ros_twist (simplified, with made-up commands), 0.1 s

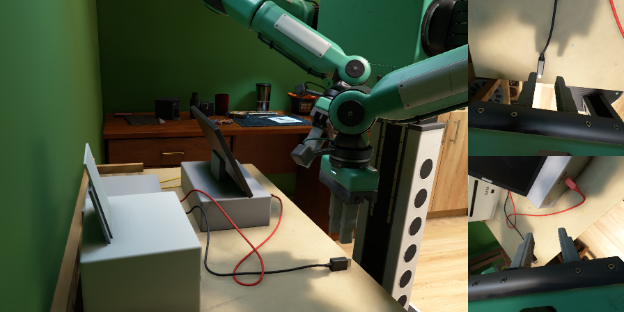R 425 128 140, 59 4 -81, -69 -49 -52, 38. L 498 301 69, 0 1 -100, -36 -93 -1, 29. Camera 988 694 372, -53 -80 -28, -84 55 4

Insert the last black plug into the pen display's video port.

right_twist: {linear: {x: 0.000, y: 0.001, z: 0.000}, angular: {x: 0.00, y: 0.00, z: 0.00}}
right_gripper: {position: 0.038}
left_twist: {linear: {x: -0.005, y: 0.012, z: -0.004}, angular: {x: 0.00, y: 0.00, z: 0.00}}
left_gripper: {position: 0.029}
